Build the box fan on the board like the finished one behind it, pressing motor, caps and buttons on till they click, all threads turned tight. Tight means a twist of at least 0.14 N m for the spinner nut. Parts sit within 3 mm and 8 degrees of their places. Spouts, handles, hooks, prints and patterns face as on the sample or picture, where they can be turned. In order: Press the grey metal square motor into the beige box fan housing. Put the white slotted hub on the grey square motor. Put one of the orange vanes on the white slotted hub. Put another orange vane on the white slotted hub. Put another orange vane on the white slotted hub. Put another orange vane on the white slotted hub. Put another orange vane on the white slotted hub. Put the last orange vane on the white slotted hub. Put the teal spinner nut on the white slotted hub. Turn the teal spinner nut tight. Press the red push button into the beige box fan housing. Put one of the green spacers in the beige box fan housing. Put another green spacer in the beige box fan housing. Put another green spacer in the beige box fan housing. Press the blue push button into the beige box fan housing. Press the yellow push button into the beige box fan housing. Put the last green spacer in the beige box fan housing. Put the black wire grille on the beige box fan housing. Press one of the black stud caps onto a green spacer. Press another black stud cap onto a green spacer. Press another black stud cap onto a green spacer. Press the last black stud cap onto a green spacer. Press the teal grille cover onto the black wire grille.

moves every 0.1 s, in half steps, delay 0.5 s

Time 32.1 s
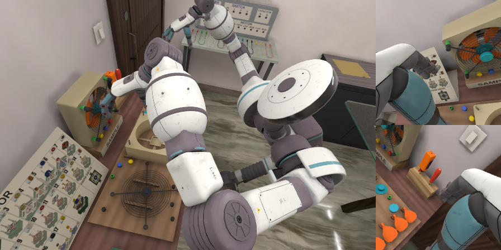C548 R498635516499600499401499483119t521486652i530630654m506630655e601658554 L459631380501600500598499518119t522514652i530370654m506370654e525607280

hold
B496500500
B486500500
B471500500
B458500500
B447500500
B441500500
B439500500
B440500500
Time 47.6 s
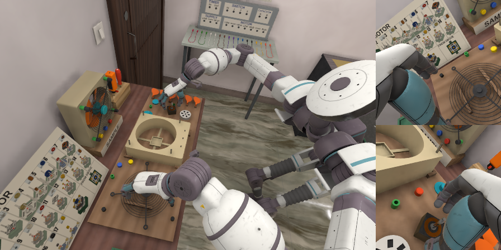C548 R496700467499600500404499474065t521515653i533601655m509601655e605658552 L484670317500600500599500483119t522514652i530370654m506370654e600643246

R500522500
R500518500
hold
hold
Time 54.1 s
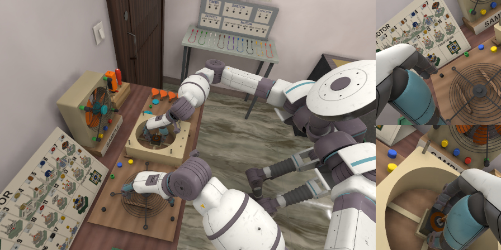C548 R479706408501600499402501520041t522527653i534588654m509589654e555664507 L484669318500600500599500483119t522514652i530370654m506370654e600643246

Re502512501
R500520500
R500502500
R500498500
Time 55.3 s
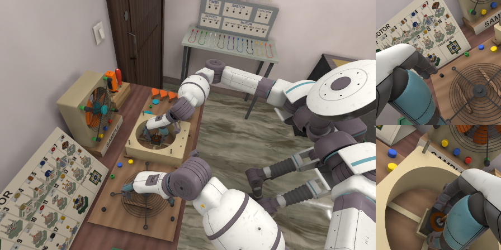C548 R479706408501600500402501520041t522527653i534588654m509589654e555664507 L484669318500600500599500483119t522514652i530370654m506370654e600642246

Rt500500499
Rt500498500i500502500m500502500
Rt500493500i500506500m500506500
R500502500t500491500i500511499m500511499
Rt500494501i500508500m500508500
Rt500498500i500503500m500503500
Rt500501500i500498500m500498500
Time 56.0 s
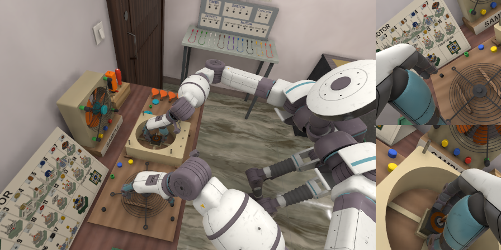C548 R479706408501600500402501520046t521524653i534591655m509591655e555664507 L484669318500600500599500483119t522514652i530370654m506370654e600642246

hold
hold
R500478500
R501454503t500498500i500502500m500502500
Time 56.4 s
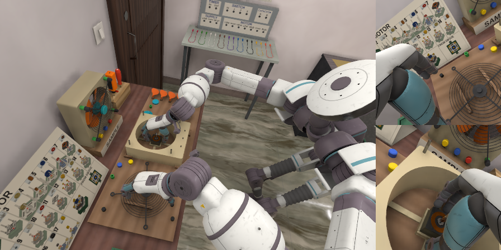C548 R479706408501600499402501520064t521516653i534601655m509601654e555664507 L484669317500600500599500483119t522514652i530370654m506370654e600642246

R504428506t500494500i500506500m500505500e497464501
R511412514500502500500t500491500i500509500m500509500e500454504
R524408532500506500500t500491500i500508500m500509500e511458519
R537420552500506500500i500505500e523466534
R548444569500506500500m500502500e539476553
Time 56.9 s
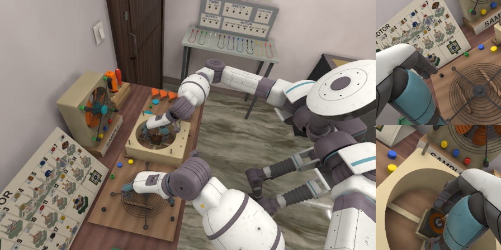C548 R479703408501600499402501520061t521517653i534599654m509599654e555664507 L484670318500600500599500483119t522514652i530370654m506370654e600642246

R555462579501506498500e551484568
R559482583501506498500
R560496586501508498500
R562510587501508498500
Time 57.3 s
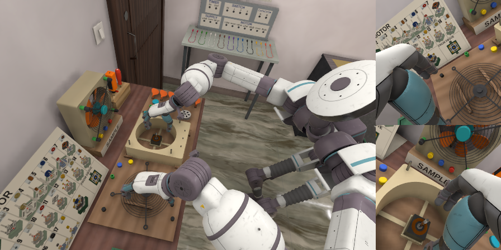C548 R483685413500600499403501522079t521508653i534608654m509608654e556656509 L484669317500600500599500483119t522514652i530370654m506370654e600643246

R561520584501506498500
R560532581501506498500e583504571
R556542580501506498500
R553556573500506500500
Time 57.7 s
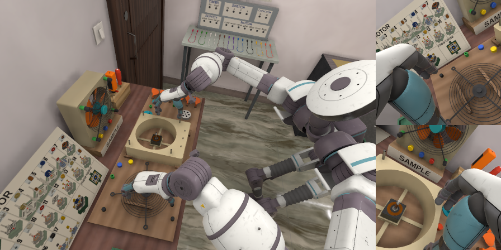C548 R495678430500600499404500527082t521507653i534609654m509609654e566652522 L484670318500600500599500483119t522514652i530370654m506370654e600643246

R547568563500506500500
R532572547501506498500
R520572528501504498500
R509558513
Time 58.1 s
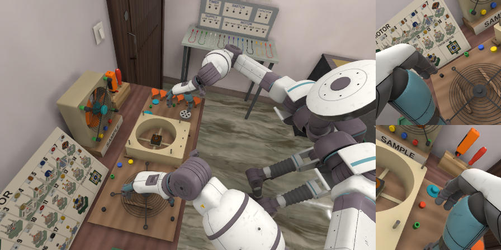C548 R508683448500600499405500531082t521507653i534609654m509609654e582654538 L484669318500600500599500483119t522514652i530370654m506370654e600643246

R504540504500502500500
R500520500
hold
hold
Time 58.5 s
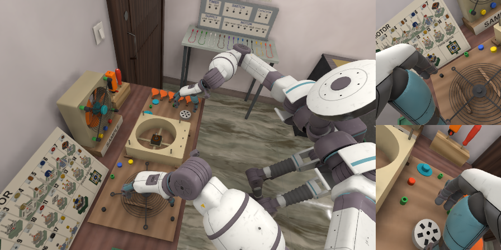C548 R517697460500600500406500535082t521507653i534609654m509609654e599657549 L484669318500600500599500483119t522514652i530370654m506370654e600643246

hold
R501510498
R502520496
R501524498
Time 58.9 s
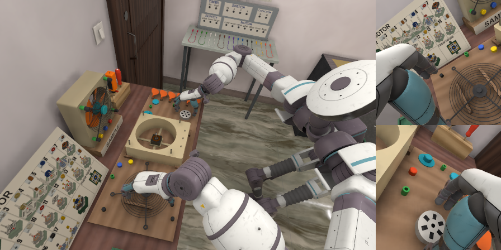C548 R517705461500600500407500536082t521507653i534609654m509609654e602659550 L484669317500600500599500483119t522514652i530370654m506370654e600643246

R500522500
hold
R500504500
hold
Rt500505500i500496500m500496500
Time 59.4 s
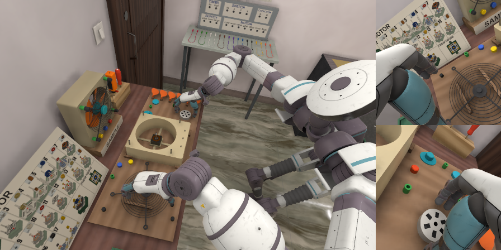C548 R518707461500600500407500536082t521507653i534609654m509609654e602659550 L484669318500600500599500483119t522514652i530370654m506370654e600642246

Rt500507500i500494500m500495500
Ri500494500m500495500
Rt500505500i500494500m500495500
Rt500504500i500495500m500495500
Rt500504500i500495500m500495500
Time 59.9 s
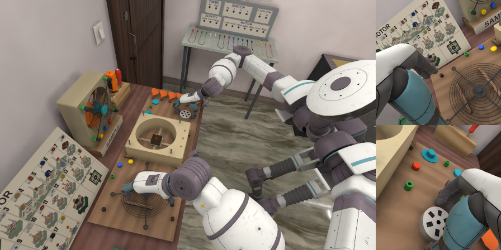C548 R517710461500600500407500536082t521507653i534609654m509609654e602660550 L484669318500600500599500483119t522514652i530370654m506370654e600642246

Rt500504500i500495500m500495500
Rt500504500i500495500m500495500
Rt500499500i500501500m500495500
Rt501506500i499498500m500498500
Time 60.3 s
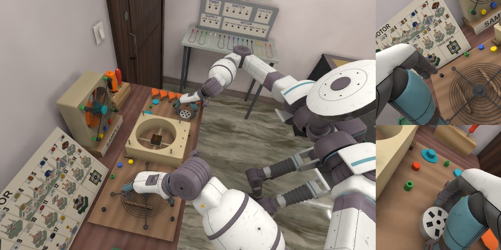C548 R517710461500600500407500536067t521514653i534601654m509602654e602660550 L484669318500600500599500483119t522514652i530370654m506370654e600642246

Rt501514499i499495500m500496499
Rt501520498i499491499m500494498
Rm500493498
Rt501519498i499490499m499490498
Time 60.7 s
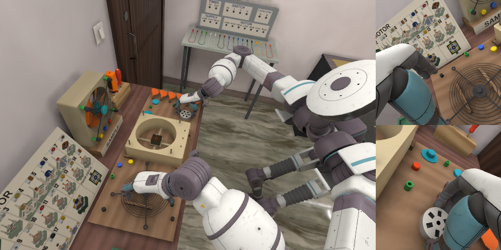C548 R517710461500600500407500536061t521516653i534597655m509597655e602660550 L484669318500600500599500483119t522514652i530370654m506370654e600642246

hold
hold
R500480500500498500500e500488500
R499456497500496500500e496482498
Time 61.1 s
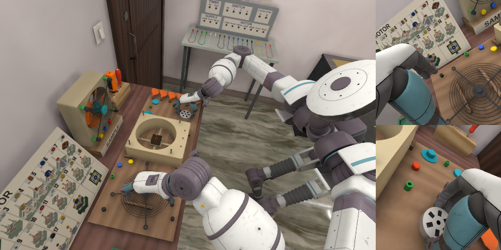C548 R517710461500600500407500536059t521518653i534597655m509597654e602660550 L484669318500600500599500483119t522514652i530370654m506370654e600642246

R492430489500492500500e487482494
R483414476500486500500e475482488
R471412459500482500500
R461424445501480498500
R449440432501480498500
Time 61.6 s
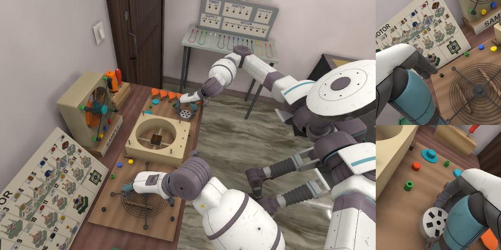C548 R517708461500600500407500536058t521518653i534597655m508597654e602659550 L484670318500600500599500483119t522514652i530370654m506370654e600643246

R444450425500478500500
R442464420499478502500
R441474417499478502500e427490439
R440484414499478502500e432490439
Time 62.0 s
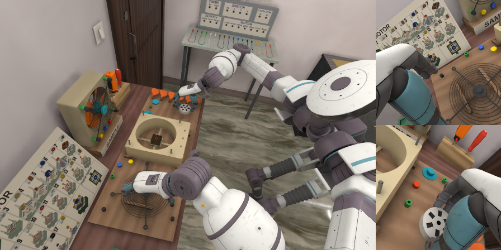C548 R514691456500600500404500527058t521518653i534597655m508597654e597655547 L484669318500600500599500483119t522514652i530370654m506370654e600642246

R438492413499478502500
R437502415499480502500
R438510418499480502500
R445524426499482502500
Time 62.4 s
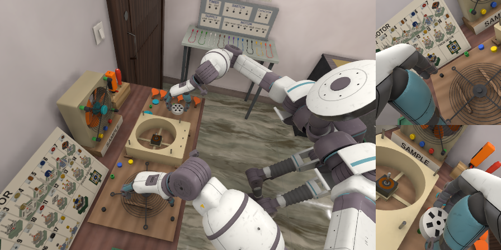C548 R502680440501600500401501511058t521518653i534597655m508597654e580654536 L484670317500600500599500483119t522514652i530370654m506370654e600643246

R457534438499486502500e465512454
R474538462499492502500e484512479
R489532486
R498520499
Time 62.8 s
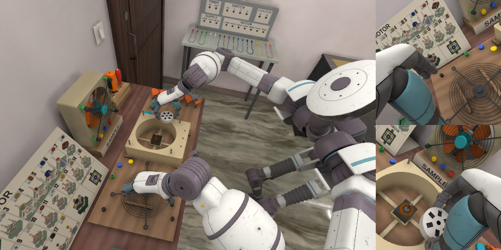C548 R489678421501600500400501495058t521518653i534597655m508597654e566653522 L484670317500600500599500483119t522514652i530370654m506370654e600643246

R499508502497500501500t500519497m501491498
hold
hold
hold
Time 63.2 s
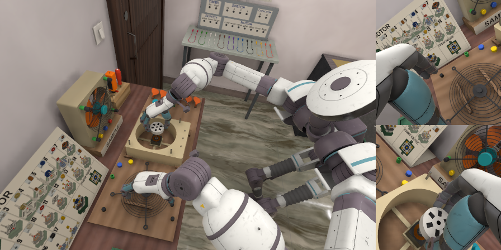C548 R480684408501600501401501485058t521518653i534597655m508597654e558655512 L484670317500600500599500483119t522514652i530370654m506370654e600642246

R500504500
R500508500498500499500
R500510500
R499510502
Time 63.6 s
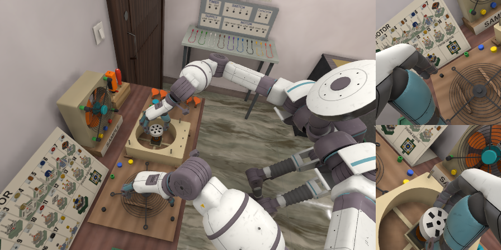C548 R479687408500600499401500484058t521518653i534597655m509597654e558657512 L484669318500600500599500483119t522514652i530370654m506370654e600643246

R500512500
R500512500
R500510500
R500510500
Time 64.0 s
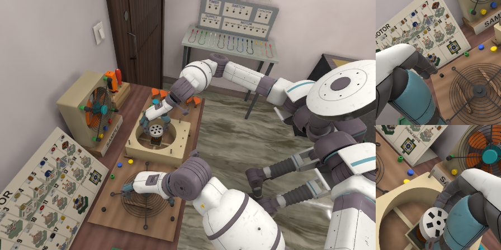C548 R479687408500600499401500484058t520518653i534596655m510597654e558658512 L484669317500600500599500483119t522514652i530370654m506370654e600643246

R500510500
R500512500
R500512500
R500512500
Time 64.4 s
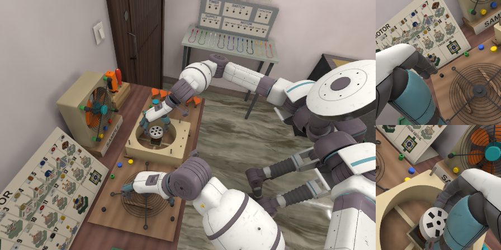C548 R479690408501600499401501484058t520518653i534596655m510597654e558659513 L484670317500600500599500483119t522514652i530370654m506370654e600643246

R502512501t502519497m499491498
R502512501
R500510500
R500510500
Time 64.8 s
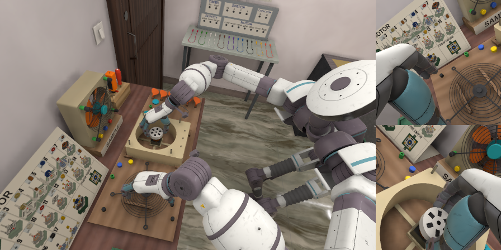C548 R479692408501600499401500484058t520518653i534596655m510597654e559660513 L484669318500600500599500483119t522514652i530370654m506370654e600643246

R500512500
R500512500
R500510500
R500510500e503500504
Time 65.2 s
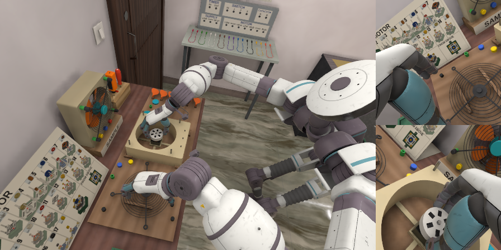C548 R479695408501600499401500484058t521518653i534597655m509597654e559661513 L484669318500600500599500483119t522514652i530370654m506370654e600643246

R500512500e503500504
R500508500e500498500
hold
hold
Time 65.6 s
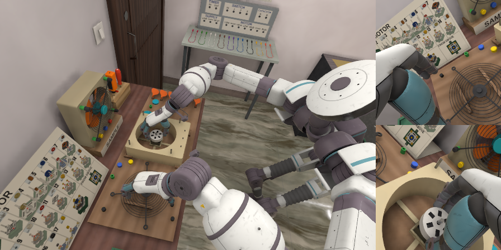C548 R479697408501600499401500484058t521518653i534597655m509597654e559662513 L484670318500600500599500483119t522514652i530370654m506370654e600643246

hold
R500502500t501509499i500495499m500496499
Rt499500500i500499500m500499500
Rt500499500i500501500m500501500
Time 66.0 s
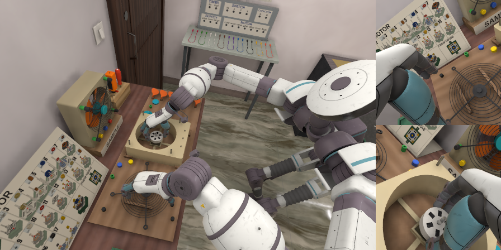C548 R479700408501600499401500484058t521518653i534597655m509597654e559663513 L484670318500600500599500483119t522514652i530370654m506370654e600643246

hold
Rt501500500i500501500m500501500
Ri500502500m500501500
Rt500496500i500506500m500505500
Rt500492500i500508500m500508500
Rt500493500
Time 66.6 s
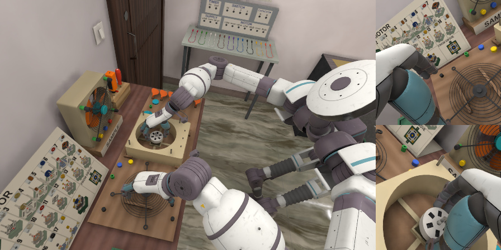C548 R479700408500600499401500484061t521516653i534598655m509598655e559662514 L484669317500600500599500483119t522514652i530370654m506370654e600643246

Rt500497500
Rm500501500
hold
hold
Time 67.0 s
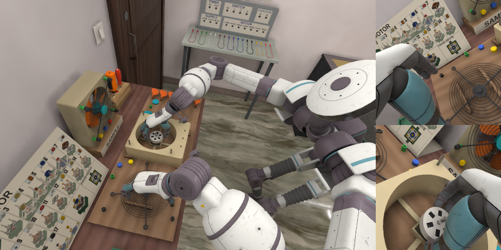C548 R479700408501600499401500484067t521514653i534602655m509601655e559663514 L484669318500600500599500483119t522514652i530370654m506370654e600643246

hold
R500484500
R500466500
R500446500
R500432500
R500426500e493464492
R500430500
